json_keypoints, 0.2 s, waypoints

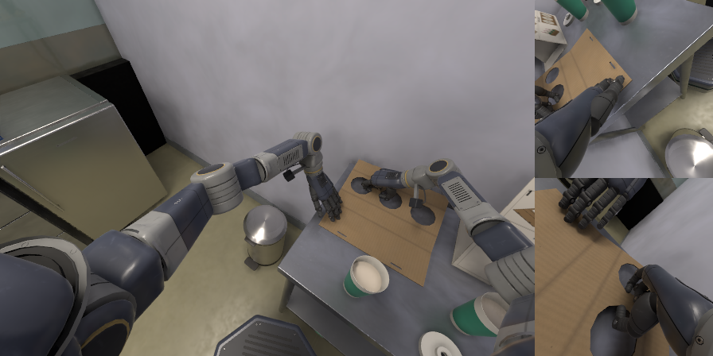R 639 -270 11, 14 -4 -99, 39 92 2, 14, tips 18 27 106, 17 66 107, 7 45 62, -10 43 56, -22 42 51. L 557 -43 14, 15 18 -97, 49 84 24, 29, tips 55 -104 74, 27 -143 97, 4 -153 101, -18 -145 98, -40 -125 83. Base. Camera 106 17 650, 63 14 -77, 21 -98 0
{"right": {"points": [622.0, -265.6, 129.2, 632.6, -285.7, 10.1, 645.7, -254.6, 10.9], "thumb": [17.9, 26.7, 106.2], "index": [17.3, 66.3, 107.4], "middle": [6.6, 44.7, 62.5], "ring": [-9.8, 42.6, 55.7], "little": [-21.7, 42.0, 51.1]}, "left": {"points": [539.1, -65.3, 130.8, 569.5, -22.4, 20.1, 545.2, -63.9, 8.4], "thumb": [55.5, -103.8, 74.0], "index": [26.6, -143.2, 96.9], "middle": [4.0, -153.5, 101.5], "ring": [-17.8, -144.8, 97.8], "little": [-40.3, -124.7, 83.2]}, "base": [0.0, 0.0, 0.000]}

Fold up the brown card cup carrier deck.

{"right": {"points": [611.7, -261.3, 140.4, 633.8, -278.8, 23.3, 641.7, -260.1, 23.7], "thumb": [20.0, 43.1, 98.6], "index": [20.7, 48.2, 98.4], "middle": [6.6, 44.7, 62.4], "ring": [-9.9, 42.5, 56.2], "little": [-21.0, 41.2, 51.6]}, "left": {"points": [533.6, -72.9, 108.3, 564.1, -23.3, 2.0, 547.5, -50.9, -10.1], "thumb": [55.6, -103.8, 74.1], "index": [26.6, -143.2, 96.3], "middle": [6.9, -129.6, 120.6], "ring": [-17.7, -144.9, 97.6], "little": [-40.8, -125.2, 83.2]}, "base": [0.1, 0.0, 0.000]}
